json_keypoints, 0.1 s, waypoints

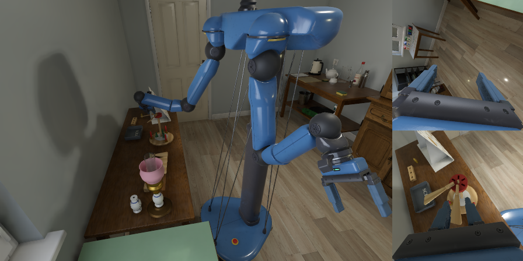R 449 -559 1067, -30 -56 -77, -88 47 0, 36. L 68 649 1229, -2 68 -73, 17 -72 -67, 94. Base. Camera 551 825 1668, -27 -82 -50, -94 33 -5
{"right": {"points": [485.3, -491.8, 1159.5, 473.8, -572.1, 1066.8, 424.7, -545.6, 1066.7]}, "left": {"points": [70.2, 567.2, 1316.8, 77.9, 607.4, 1190.4, 58.2, 689.7, 1266.8]}, "base": [0.0, 0.0, 0.000]}

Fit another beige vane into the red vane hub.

{"right": {"points": [486.1, -446.8, 1157.8, 488.0, -528.8, 1065.8, 435.2, -510.8, 1065.6]}, "left": {"points": [70.1, 567.0, 1315.9, 77.8, 607.2, 1189.5, 58.1, 689.5, 1265.9]}, "base": [-0.1, -0.1, -0.001]}
